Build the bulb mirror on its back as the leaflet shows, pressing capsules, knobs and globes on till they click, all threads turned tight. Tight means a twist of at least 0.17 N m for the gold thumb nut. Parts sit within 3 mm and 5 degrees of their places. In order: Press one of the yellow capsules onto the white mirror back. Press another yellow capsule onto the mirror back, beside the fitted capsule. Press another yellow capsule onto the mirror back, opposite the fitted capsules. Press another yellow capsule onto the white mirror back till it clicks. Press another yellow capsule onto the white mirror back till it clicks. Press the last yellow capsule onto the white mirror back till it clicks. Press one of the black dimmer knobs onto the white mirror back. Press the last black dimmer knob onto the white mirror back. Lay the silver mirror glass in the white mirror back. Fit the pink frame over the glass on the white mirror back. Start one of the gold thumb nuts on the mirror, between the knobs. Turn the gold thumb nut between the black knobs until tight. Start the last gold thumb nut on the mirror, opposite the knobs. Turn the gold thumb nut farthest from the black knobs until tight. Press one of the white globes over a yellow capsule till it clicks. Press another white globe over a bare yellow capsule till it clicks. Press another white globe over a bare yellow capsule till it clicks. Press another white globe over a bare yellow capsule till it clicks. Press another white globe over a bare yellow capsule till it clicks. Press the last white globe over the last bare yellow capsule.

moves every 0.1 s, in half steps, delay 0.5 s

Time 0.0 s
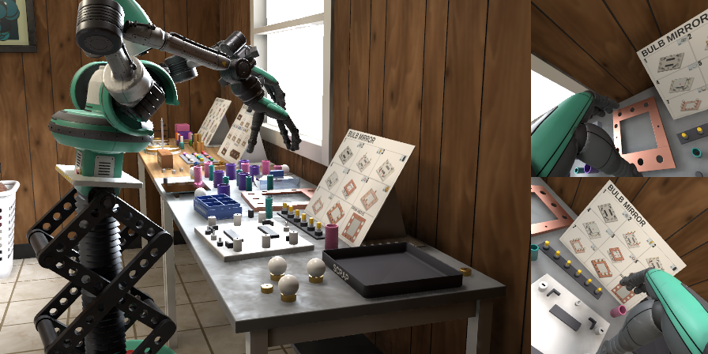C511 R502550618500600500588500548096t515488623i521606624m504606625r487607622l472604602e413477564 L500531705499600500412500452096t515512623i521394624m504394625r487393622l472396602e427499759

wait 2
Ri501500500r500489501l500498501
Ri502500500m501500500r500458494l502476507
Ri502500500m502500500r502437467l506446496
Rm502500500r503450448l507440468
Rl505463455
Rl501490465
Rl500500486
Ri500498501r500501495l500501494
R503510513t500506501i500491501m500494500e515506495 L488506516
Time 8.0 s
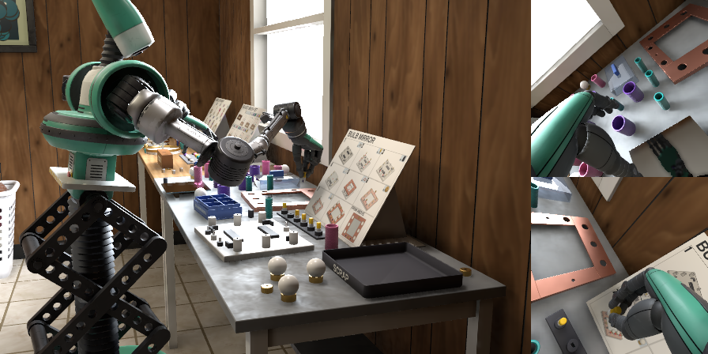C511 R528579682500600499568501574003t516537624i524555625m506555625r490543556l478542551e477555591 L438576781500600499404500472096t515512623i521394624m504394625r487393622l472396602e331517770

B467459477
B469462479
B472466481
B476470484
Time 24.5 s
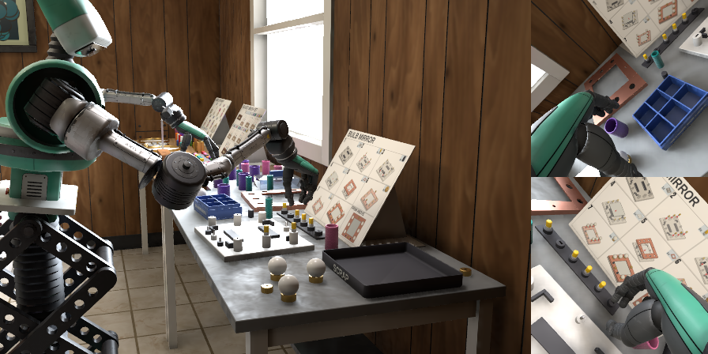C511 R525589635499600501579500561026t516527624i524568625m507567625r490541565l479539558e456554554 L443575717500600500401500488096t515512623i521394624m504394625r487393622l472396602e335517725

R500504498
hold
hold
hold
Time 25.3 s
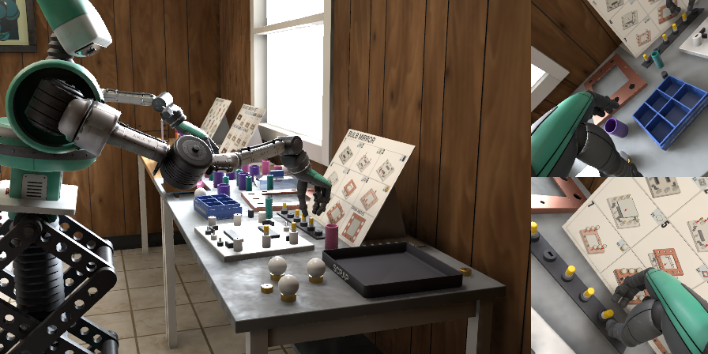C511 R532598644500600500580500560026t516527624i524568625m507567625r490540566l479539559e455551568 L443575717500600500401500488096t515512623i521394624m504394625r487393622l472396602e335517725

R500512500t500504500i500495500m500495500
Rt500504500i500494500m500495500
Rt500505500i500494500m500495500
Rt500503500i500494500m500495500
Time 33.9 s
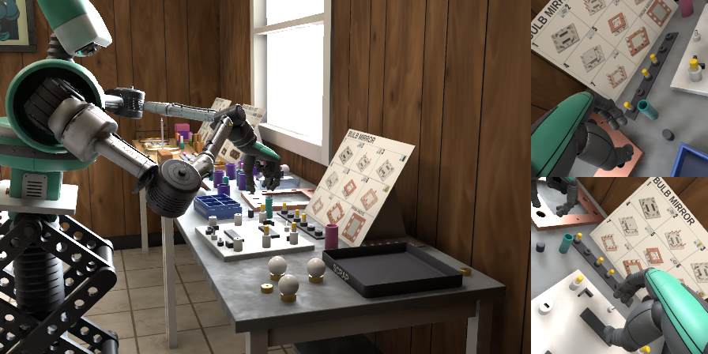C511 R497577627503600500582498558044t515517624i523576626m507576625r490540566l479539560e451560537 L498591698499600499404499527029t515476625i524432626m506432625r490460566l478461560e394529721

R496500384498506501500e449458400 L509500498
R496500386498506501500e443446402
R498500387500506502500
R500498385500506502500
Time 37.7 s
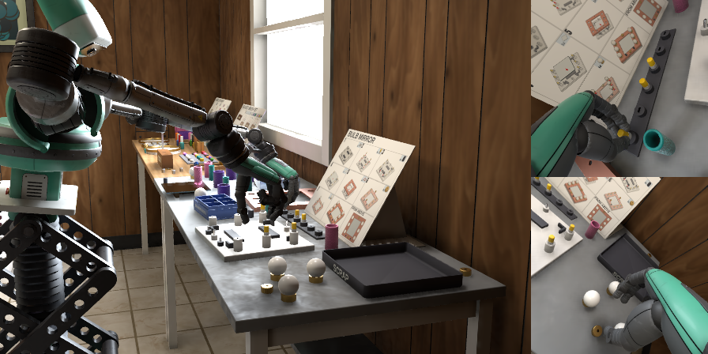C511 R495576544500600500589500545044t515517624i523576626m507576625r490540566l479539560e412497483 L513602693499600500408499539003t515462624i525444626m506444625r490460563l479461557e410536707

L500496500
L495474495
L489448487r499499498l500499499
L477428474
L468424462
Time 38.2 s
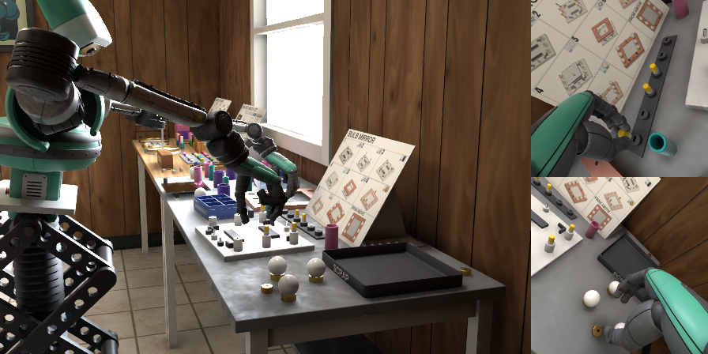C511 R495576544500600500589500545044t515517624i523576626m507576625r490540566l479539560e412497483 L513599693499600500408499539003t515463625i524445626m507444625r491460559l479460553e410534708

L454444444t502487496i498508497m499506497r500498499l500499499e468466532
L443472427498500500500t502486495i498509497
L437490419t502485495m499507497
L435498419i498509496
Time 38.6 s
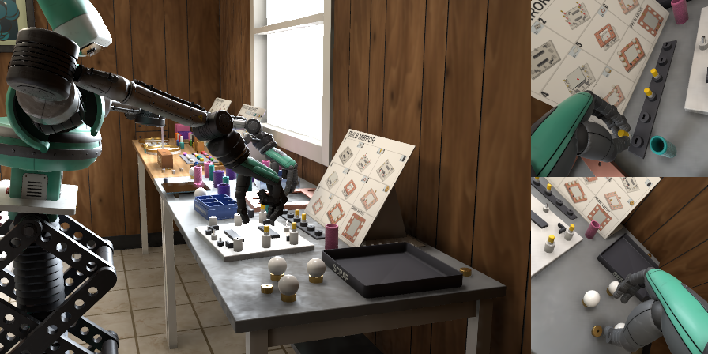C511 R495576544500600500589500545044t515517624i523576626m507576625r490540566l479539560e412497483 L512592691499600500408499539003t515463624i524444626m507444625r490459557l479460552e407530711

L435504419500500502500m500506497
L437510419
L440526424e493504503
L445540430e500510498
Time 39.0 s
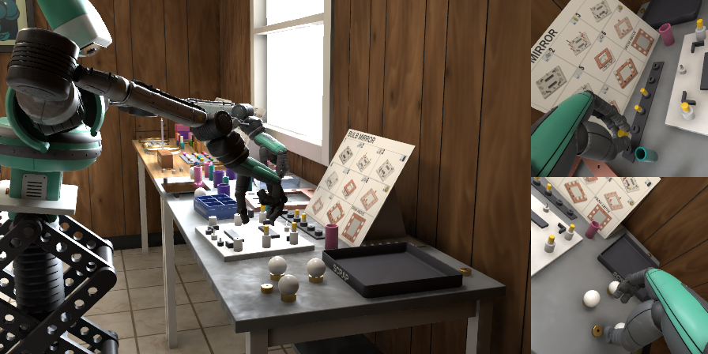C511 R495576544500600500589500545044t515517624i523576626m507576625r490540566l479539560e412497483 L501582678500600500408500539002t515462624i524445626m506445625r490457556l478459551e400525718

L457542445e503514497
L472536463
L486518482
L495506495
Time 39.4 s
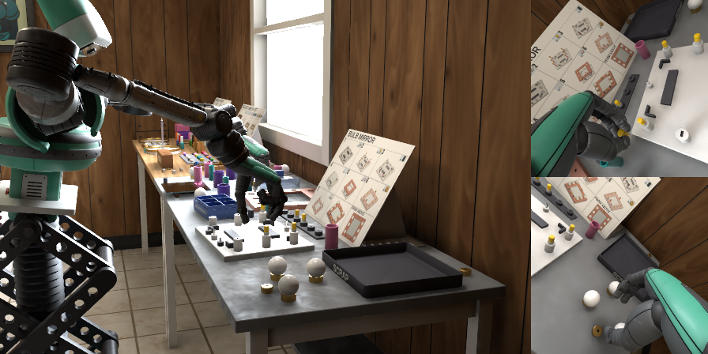C511 R495576544500600500589500545044t515517624i523576626m507576625r490540566l479539560e412497483 L488583660500600500408500539002t515462624i525445626m506445625r490457556l478458551e397525719

L498500500498498500500
L500500500
L500500502500500500500
hold
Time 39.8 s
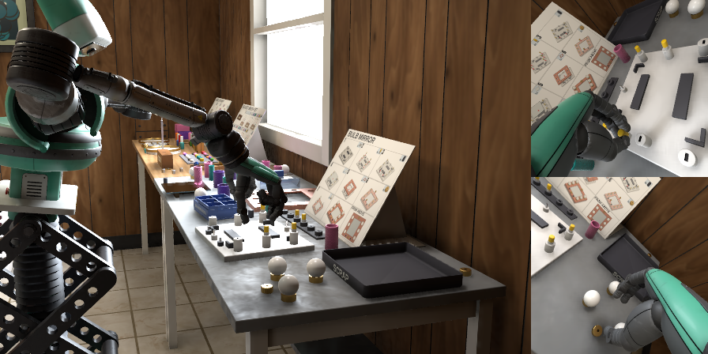C511 R495576544500600500589500545044t515517624i523576626m507576625r490540566l479539560e412497483 L480591650500600500408500539002t515462624i525445626m506445625r490457556l478458551e397528719

L500500500
L498508500501502496500
L496516501502502492500
L496520501501502494500
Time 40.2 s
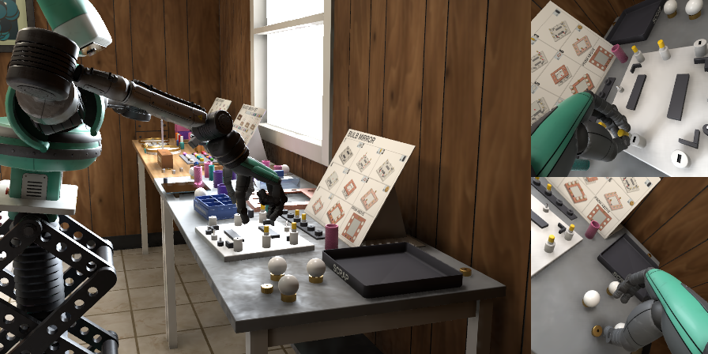C511 R495576544500600500589500545044t515517624i523576626m507576625r490540566l479539560e412497483 L479592650500600499408500538002t515462624i525445626m506445625r490457556l478458551e397528719

L498518500
L500512500
hold
hold
L500500502
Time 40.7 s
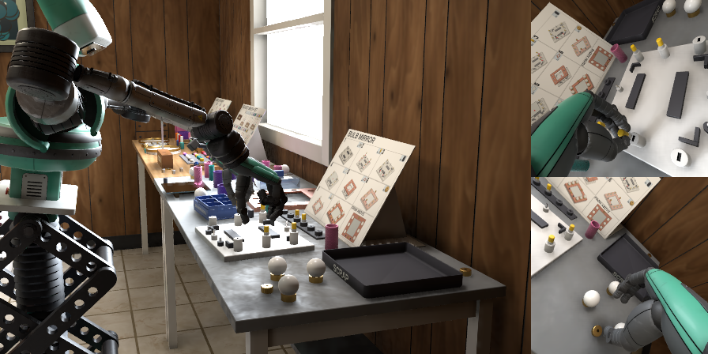C511 R495576544500600500589500545044t515517624i523576626m507576625r490540566l479539560e412497483 L479594650503600500408503539002t515462624i525445626m506445625r490457556l478458551e396530719

L500500502500498500500
L500500500500490500500
L500500500500484500500
L500502500500496500500
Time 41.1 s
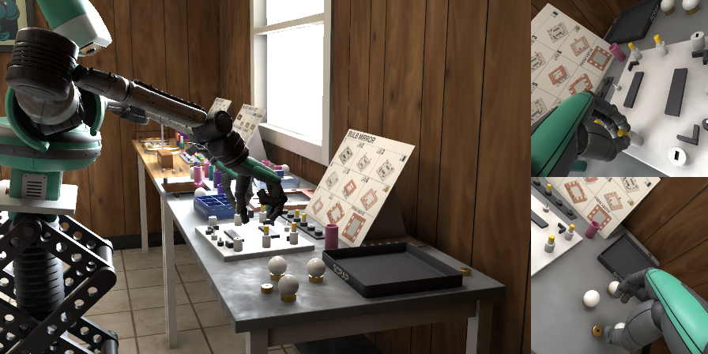C511 R495576544500600500589500545044t515517624i523576626m507576625r490540566l479539560e412497483 L479595650504600500408503540002t516462624i525445626m506445625r490457556l478458551e396531719

L502502500500514500500
L501502502500522500500
L500500502500520500500
L498498501500504500500
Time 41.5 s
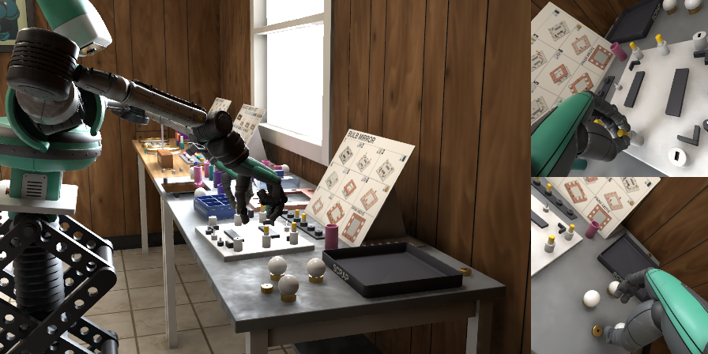C511 R495576544500600500589500545044t515517624i523576626m507576625r490540566l479539560e412497483 L479595650504600500406503535002t515462624i525445626m506445625r490457556l478458551e396531719

L498498500500488500500
L500500500500488500500
hold
hold
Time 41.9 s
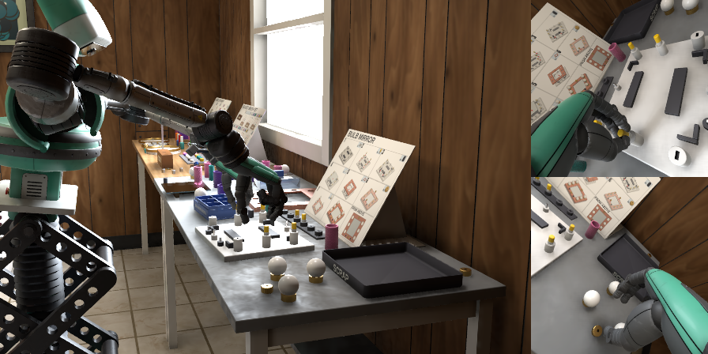C511 R495576544500600500589500545044t515517624i523576626m507576625r490540566l479539560e412497483 L479596650504600500410503544002t516462624i525445626m506445625r490457556l478458551e396530719

L500510500t501483494i497511496
L500518500t502481492i496513495m500507497e505502497
L500520500
L500524502t502480492
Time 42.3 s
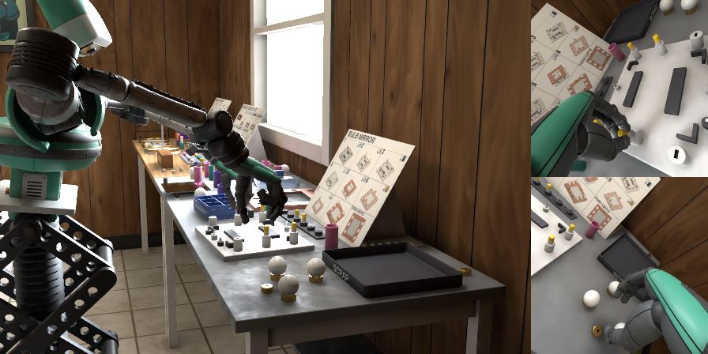C511 R495576544500600500589500545044t515517624i523576626m507576625r490540566l479539560e412497483 L479596650503600500408503540002t516462624i525445626m506445625r490457556l478458551e396531719

L500528502
L500530502i498511496m500507497
hold
L498526501
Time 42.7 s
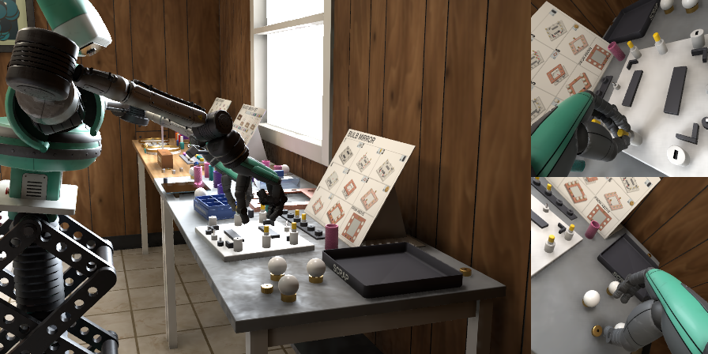C511 R495575544500600500589500545044t515517624i523576626m507576625r490540566l479539560e412497483 L479597650504600500408504540001t516462624i524445626m506446624r490457556l478458551e396531719

L498518501
L498508501
L498500501
L498494501
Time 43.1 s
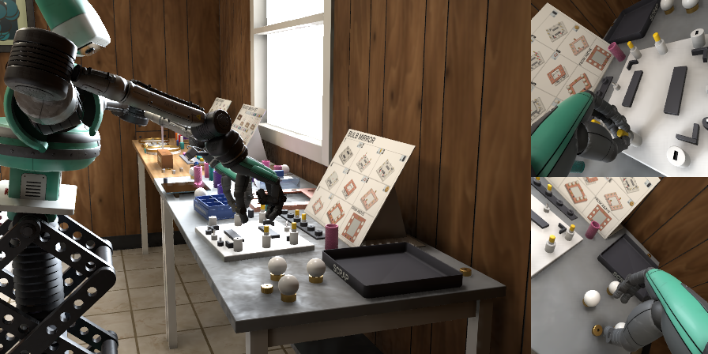C511 R494575544500600500589500545044t515517624i523576626m507576625r490540566l479539560e412497483 L479598650505600500408505540001t516462624i525446626m506446624r490457556l478458551e396531719

L500494500
Lt500487496i497509497m499506497
Lt501485494i496510496m499507496
Lt501483494i496511496m499508496
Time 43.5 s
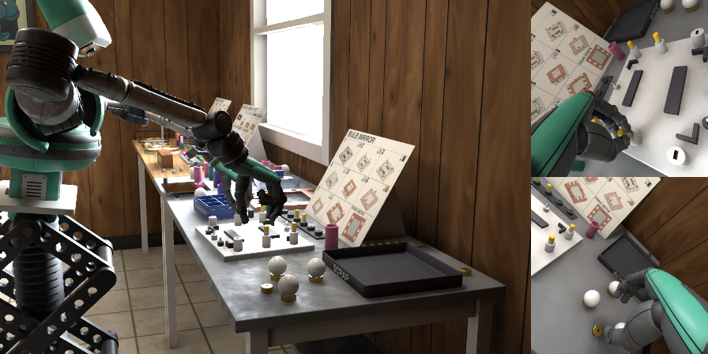C511 R495576544500600500589500545044t515517624i523576626m507576625r490540566l479539560e412497483 L479597650504600500408503540001t516461624i525445626m506445625r490457556l478458551e396531719

Lt501486495i497509497m500506497
L500498502t500495499i500503499m500502499
L500500502t500501500i501500500m500499500
L500498500t500501500i500499500m500498500
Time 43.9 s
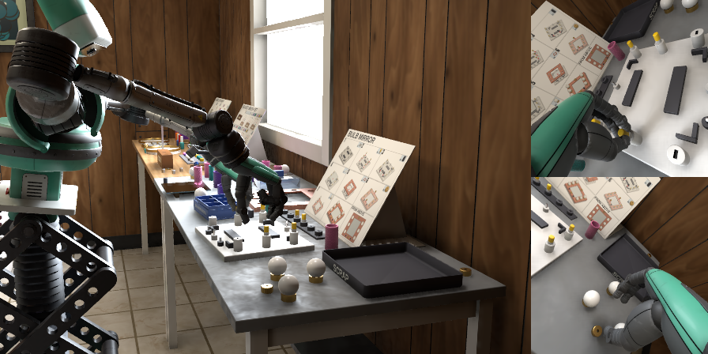C511 R495575544500600500589500545044t515517624i523576626m507576625r490540566l479539560e412497483 L479597650503600500408503540001t516462624i525445626m506446625r490457556l478458551e396531719

L500492500t500502500i500498500m500498500
L500478500t500502500i500497500m500497500
L503464503500498500500t500505499i500493499m500494500r500501501l500501501
L530462513500492500500t500510500i499489499m500490501r500501502
L562470527500486502500t500508500i499492499m500492500r500502506l500501504e530482484
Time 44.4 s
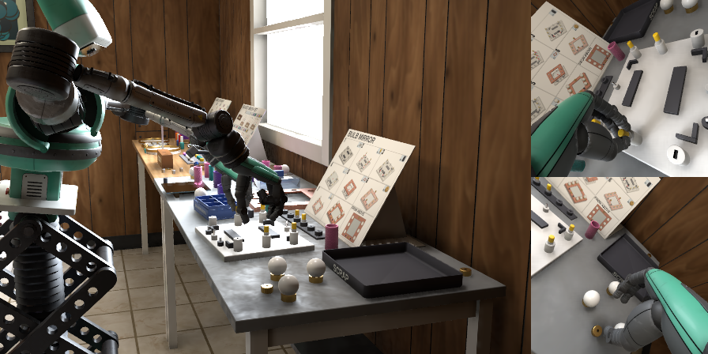C511 R495575544500600500589500545044t515517624i523576626m507576625r490540566l479539560e412497483 L479597650504600500408503540004t516463625i526444626m506445625r490457556l478458551e396531719

L586484536499482504500i499496500r500501504e543486475
L597494543500478502500l501501506e547496468
L598502546500478502500r500502503e548504462
L596508545501478502500r500502503l501501504e549508456
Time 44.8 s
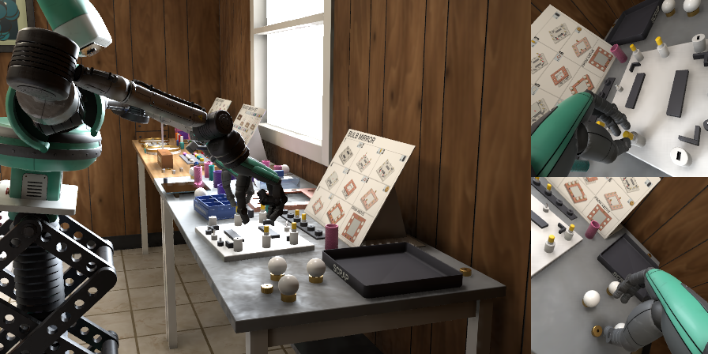C511 R495576544500600500589500545044t515517624i523576626m507576625r490540566l479539560e412497483 L480591651504600500408504539013t516467624i525438626m506439625r490458556l478459551e397529719

L591524542502478500500r500501503l500500502e553514451
L584542536500478500500l500500501e550520446
L567546530500482500500r500499501
L546538521500488498500r500499501
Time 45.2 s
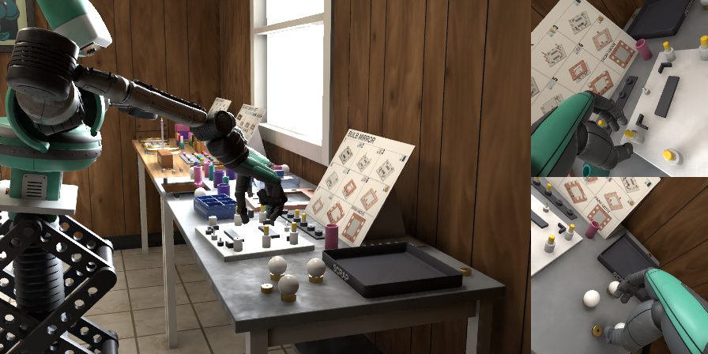C511 R495576544500600500589500545044t515517624i523576626m507576625r490540566l479539560e412497483 L498589659501600500403501525026t515474625i524432626m506433625r490459561l478460557e406527712

L522522511r500499501
hold
Lr500500501
L498502501502498500500
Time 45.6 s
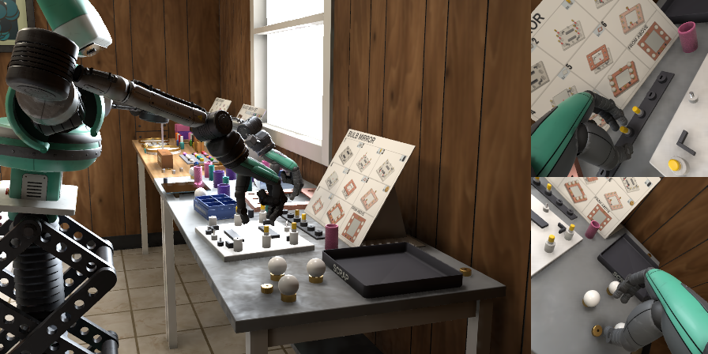C511 R495576544500600500589500545044t515517624i523576626m507576625r490540566l479539560e412497483 L517595667499600500400499510026t515474625i524432626m506433625r490461565l479461559e417531701

L500502500
L500500498500500500500
L500502500t500497500i500504500m501502501
L502514500498500500500t500494500i500506500m501504501
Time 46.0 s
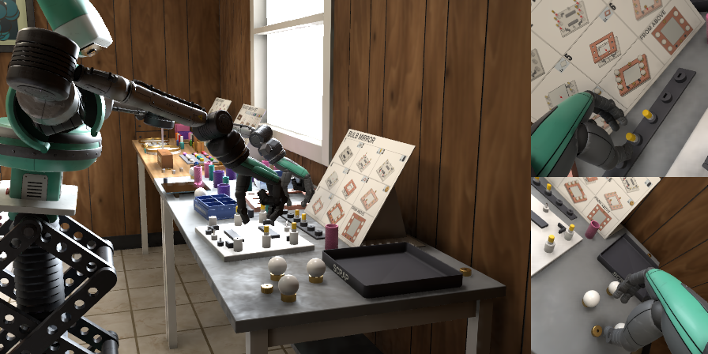C511 R495575544500600500589500545044t515517624i523576626m507576625r490540566l479539560e412497483 L521598669500600500400500506026t515474625i524432626m506433625r490460566l479461559e419532698

L502526499i500506500m500505500
L502528499t499495500i499506500m500506500
L502522500t499495500i499506500m500506500
L500514500t500495500i500506500m500506500
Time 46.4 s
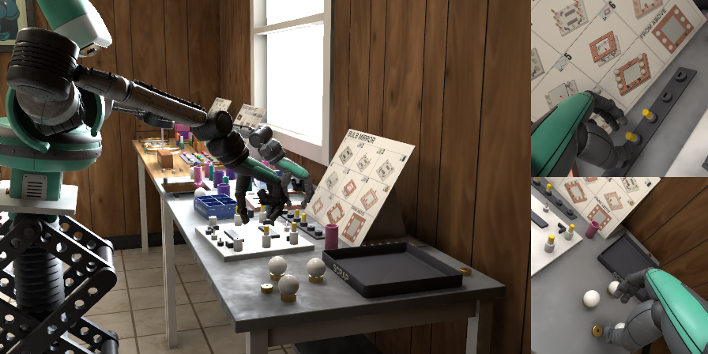C511 R495576544500600500589500545044t515517624i523576626m507576625r490540566l479539560e412497483 L521599669500600500400500506026t515474625i524432626m506433625r490460566l479461559e419533698

Lt500495500i500507500m500506500
Lt500499500i500507500m500506500
Lt501496498i499503498m500502498
Lt501489496i499504497m499504497r500499498l500500498
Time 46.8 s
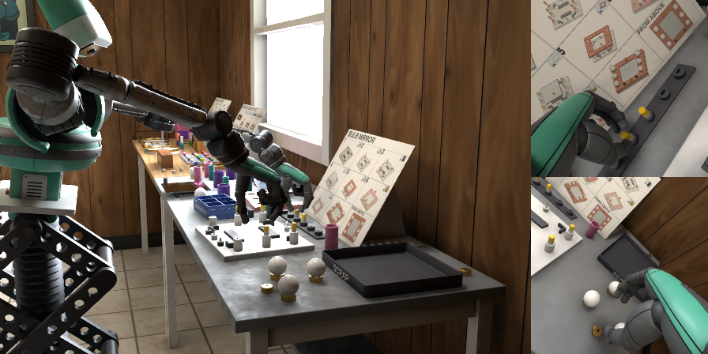C511 R495576544500600500589500545044t515517624i523576626m507576625r490540566l479539560e412497483 L522604669500600500400500506013t515467625i524440626m506439626r490460566l479461559e419535696

Lt502483494i498504497m499505496r500500497l501500497
L498492500i498506498
L498484500i498507497m500506497r500500497l501499497
L500472500t501487496m500507497r500500497
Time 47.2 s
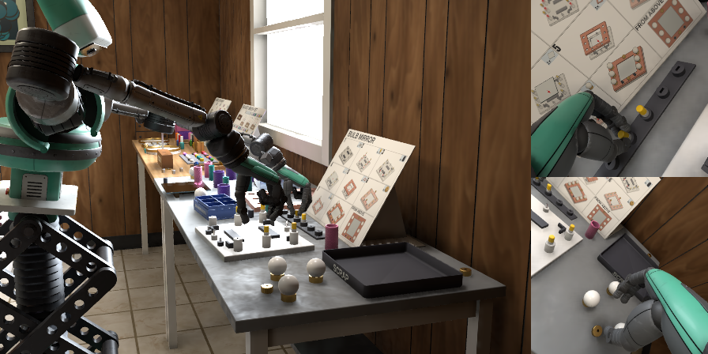C511 R495576544500600500589500545044t515517624i523576626m507576625r490540566l479539560e412497483 L522605669500600500400500506005t515466625i524446627m507445627r490460566l479461559e419536696

L500466500t501488496r500500497l500500498
L500474500r500500497l500500498
hold
Lr500499497l500499498
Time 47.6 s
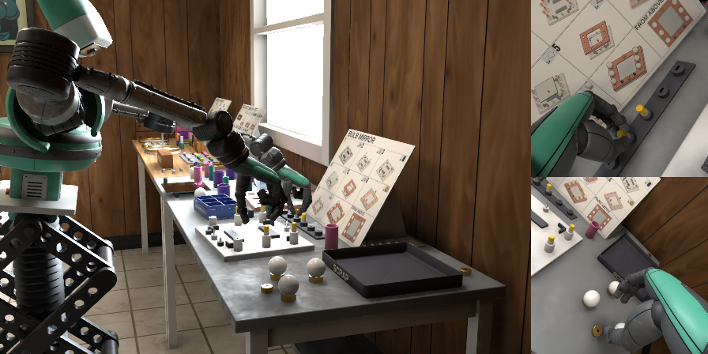C511 R495576544500600500589500545044t515517624i523576626m507576625r490540566l479539560e412497483 L522603669500600500400500506003t515462624i524445626m506444625r490460563l479461556e419535697

hold
L496496499
L478480491r499499499l500499499e487484522
L457460482e474474539
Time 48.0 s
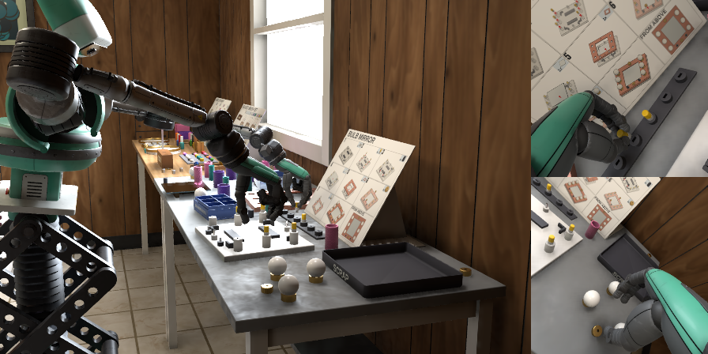C511 R495576544500600500589500545044t515517624i523576626m507576625r490540566l479539560e412497483 L522599669500600500400500506003t515463624i524445625m506444625r491460560l479460554e419533698

L436444475e464468549
L423436470r500499499e457468552
L412442463e456472547
L405458459e457480541
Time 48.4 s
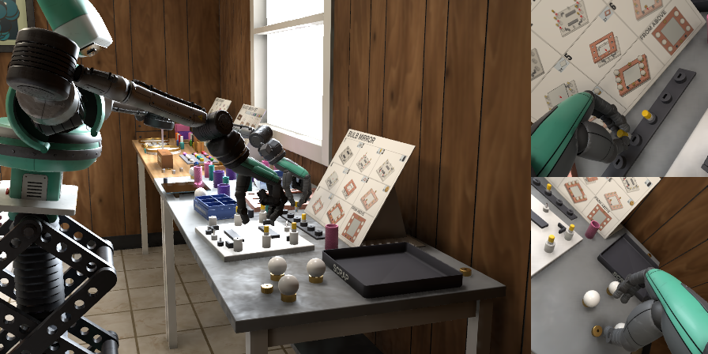C511 R495576544500600500589500545044t515517624i523576626m507576625r490540566l479539560e412497483 L520597668500600500400500506003t515463624i524445625m506444625r490459557l479459552e418532700

L401476458e459488536
L397492457e460494532
L395502455
L395508455
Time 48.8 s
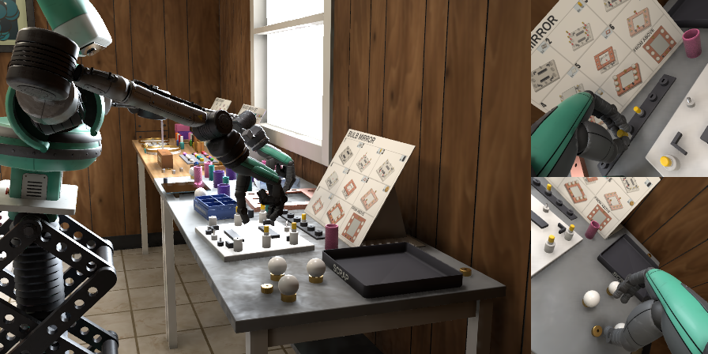C511 R495576544500600500589500545044t515517624i523576626m507576625r490540566l479539560e412497483 L505585662501600500400501505003t515463624i524445625m506444625r490458556l478458551e409526710

L401526458
L410542463
L429546469e489518504
L450538478
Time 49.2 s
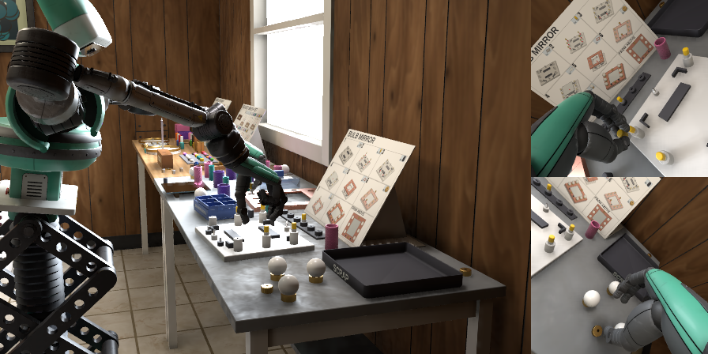C511 R495576544500600500589500545044t515517624i523576626m507576625r490540566l479539560e412497483 L483582653501600500400501505003t515463624i524445625m506444625r490458556l478458551e400524717

L474522488
L491508496
hold
hold
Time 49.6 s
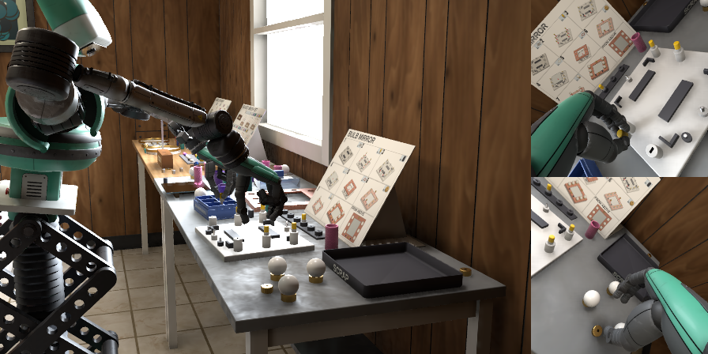C511 R495576544500600500589500545044t515517624i523576626m507576625r490540566l479539560e412497483 L465589645501600500400501505003t515463624i524445625m506444625r490458556l478458551e396528719

L500506498507502497500
L501514494514502495500
L499520494512500494500
L500520498
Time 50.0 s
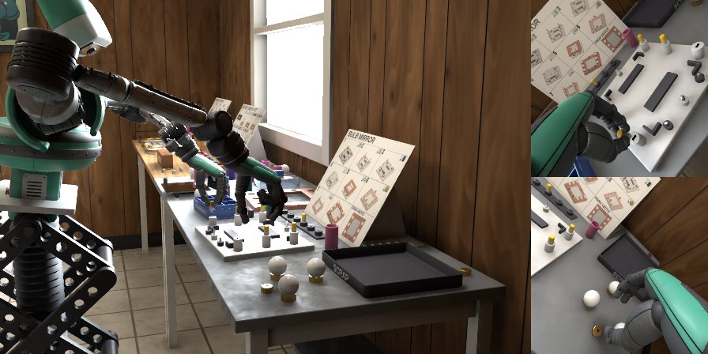C511 R495576544500600500589500545044t515517624i523576626m507576625r490540566l479539560e412497483 L461592643500600499400500505003t515463624i524445625m506444625r490458556l478458551e395530719

L500512500
hold
hold
L500510500t500485495i498508497m499508496r500499500
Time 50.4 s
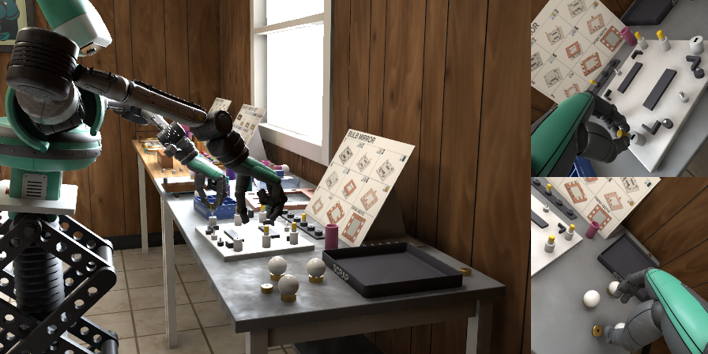C511 R495576544500600500589500545044t515517624i523576626m507576625r490540566l479539560e412497483 L461594643503600506400502506003t515463624i524445625m506444625r490458556l478458551e398531718

L500518500t501483493i498510496m499510495
L500520502t501482493
L500524502i498509497
L500526502
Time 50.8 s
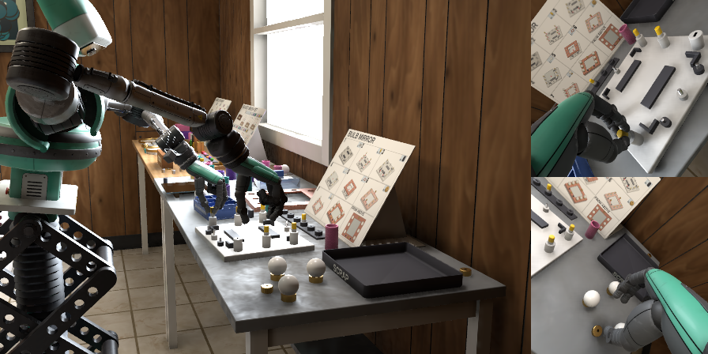C511 R495576544500600500589500545044t515517624i523576626m507576625r490540566l479539560e412497483 L461596642503600506400503506003t515462624i524445625m506444625r490458556l478458551e398532717

L500528502t503482493m500508496
hold
L499524504
L499514504
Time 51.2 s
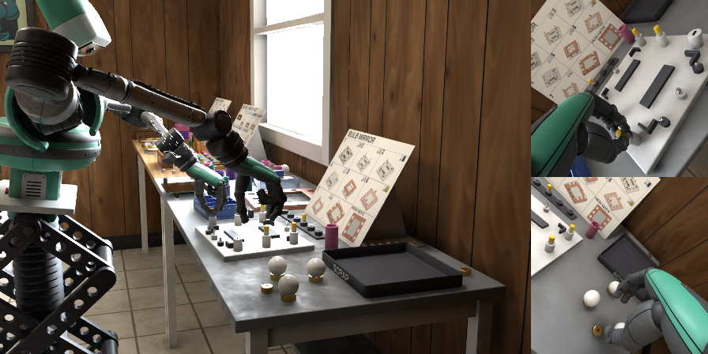C511 R495575544500600500589500545044t515517624i523576626m507576625r490540566l479539560e412497483 L461598642504600506400504506001t514462623i524446625m505445624r490457556l478458551e398533717

L499504504
L499496504e504488499
L500492502e504488501
L500492502
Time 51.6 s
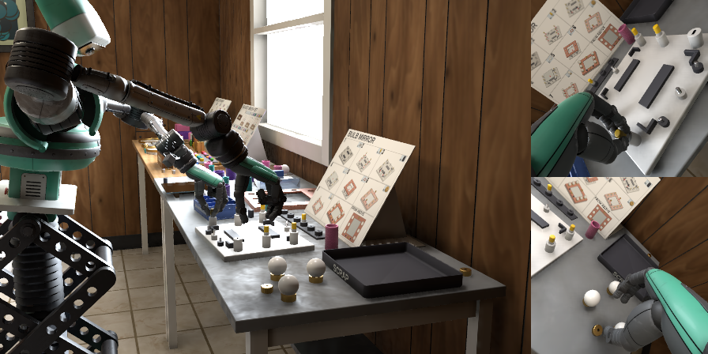C511 R494575544500600500589500545044t515517624i523576626m507576625r490540566l479539560e412497483 L461598642505600506400504506001t514462623i523447625m505445624r490457556l478458551e398534717

hold
hold
L500494500i498510496m501510496
R501500504t500503500i500496500m500497500 Lt502487496i498508497m500508497
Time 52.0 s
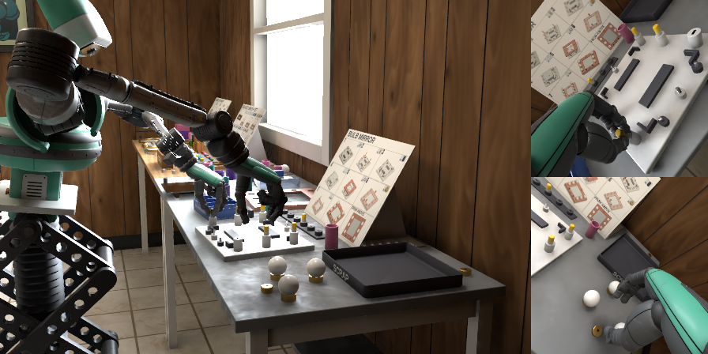C511 R495576544500600500589500545044t515517624i523576626m507576625r490540566l479539560e412497483 L461598642503600506400503506001t514462623i524446625m505444625r490457556l478458551e399532717

R507500530500498500500t500506500i500494500m500495500 L500498500t500495499i499503499m500503499
R513500557i500494500m500495500 L500502500t499500500i499499500m499499500
R518502566500498500500t500505500i500495500m500495500 Lt500501500i500499500m500498500
R518502564500498500500t500501500i500499500m500499500 L500498500t500501499i500498499m500498499
R518500562501498502500t500505499i500496499m500497499r500500499l500500499e542658530 L500496500t500502499i500498499m500497499
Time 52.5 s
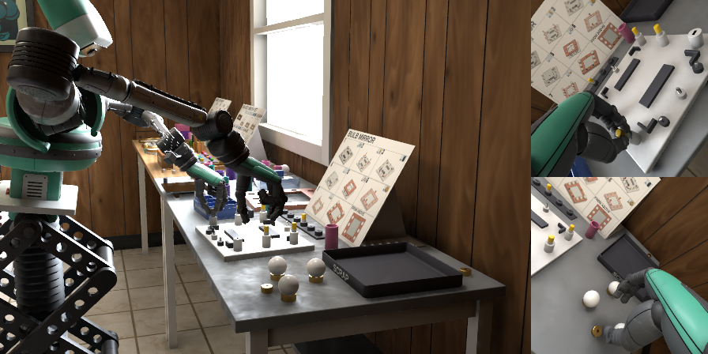C511 R495576544500600500589500545043t515518624i523576626m507576625r490540566l479539560e413498483 L461597643503600506400503506001t515462623i524446625m506444625r490457556l478458551e398532717

R521500577500496500500t500502500i500499500m500498500r499500500e555636556 L498484500t500505500i500493500m500494500r500501501l500501501
R524500598500494500500t500506499i500496499m500497499r500500499 L498468501t501512500i500487500m500489500r500500503l500502504
R527500611500494500500t500499500i500501500m500500501r500500501 L495454521500498500500t501513501i500486501m501488501r500502506l500501503
R529500614500494500500t500499500i500501500 L489448547500496502500i500490500r500501503l501501505
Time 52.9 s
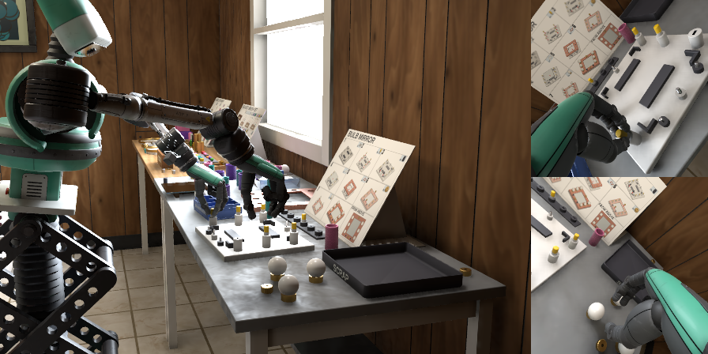C511 R498576556500600500588500547030t515524624i523569626m507570625r490540566l479539560e421523483 L461597643503600506400503506005t514464624i524444626m505443625r490457556l478458551e398532717

R527500611m500500501l500500501 L484444568498496501500m501496500r500503504l501501504
R526498609500496498500 L480444577498494501500r500502503l501501504
R526498609500494498500 L478450585498494501500r500501503l500500502
R528500609 L479462592498494501500r500500502
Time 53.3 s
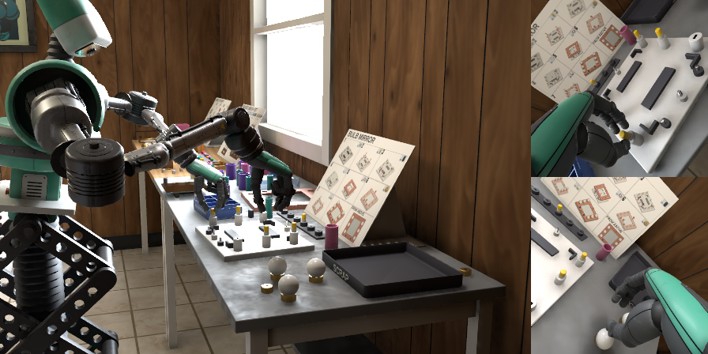C511 R503576574499600501587500549023t515528624i523566625m507567625r490540566l479539559e434548498 L461593643503600506400503506023t515472624i524434625m505434625r490458559l478460554e397529719

R530506608500496500500 L480476596498494501500l500500501
R528512607500494500500r500500499 L477488599498494501500r500499501
R529520605500494498500 L476496601498494501500r500499501
R527530603 L477498599498494501500
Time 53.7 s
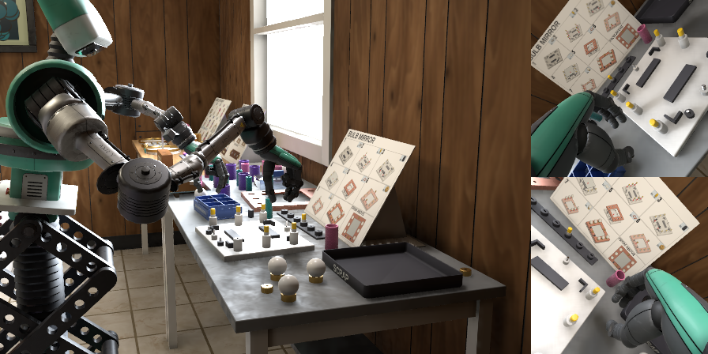C511 R510575597500600500586500552026t515526624i523567625m507567626r490540567l478539560e447555520 L458581658502600505400502502036t515479624i524427625m506428625r490461564l479461559e380523727

R526544599502496499500 L477498599498494501500
R525554594502496499500 L479500600498492501500
R527562588502496499500 L479500600498492501500
R524570584502496499500 L477498599498494500500
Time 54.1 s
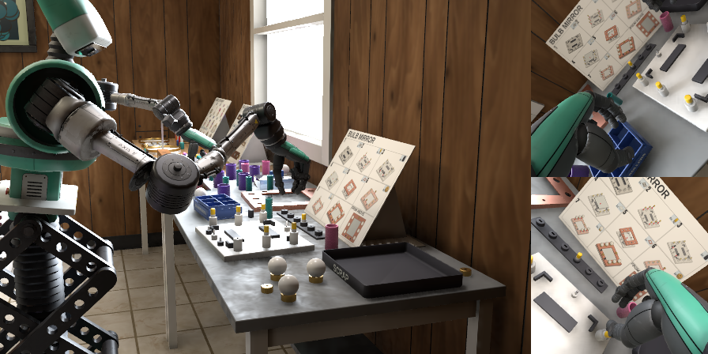C511 R516577621499600499583501555026t515526624i523568625m507567626r490540566l478539560e455555541 L453576679501600503400501497037t515479624i524427625m506428625r490460565l479461560e358520729

R521564571 L480498586498496500500
R514554555502498499500 L485500564498496500500e475502492
R511534531e493486539 L491500537e487506495
R506516510e497492514 L496500516
